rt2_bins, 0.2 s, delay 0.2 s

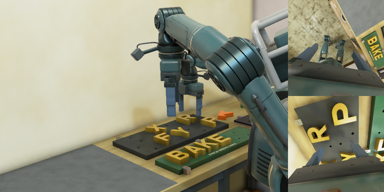R 342 -630 71, 2 1 -100, -76 65 -1, 86. L 352 22 294, 0 0 -100, 0 -100 0, 110. Base. Camera 261 1058 604, 15 -95 -26, -99 -14 -5

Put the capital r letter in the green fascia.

0 137 112 127 128 128 128 55 128 128 128 128 128 128 0 128 128 128
